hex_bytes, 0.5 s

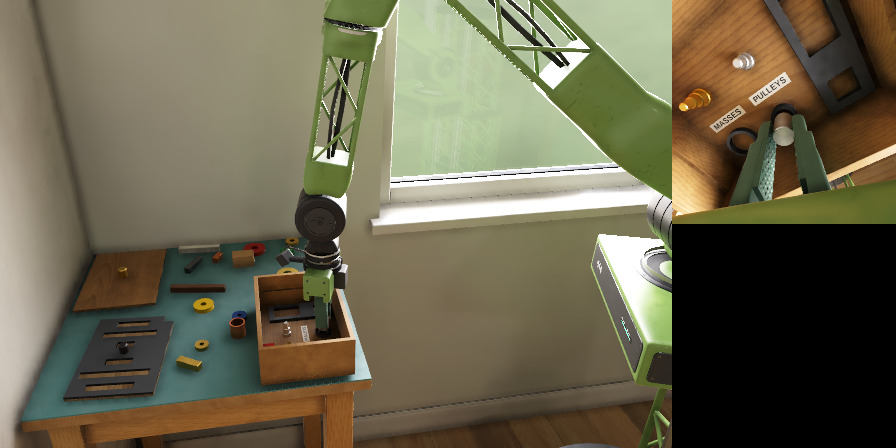R -26 650 860, 0 100 0, 18 0 98, 19. Base. Camera 681, 0 45 89, 100 0 0

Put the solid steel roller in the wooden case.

7FE7FF84A800800800E87800800800
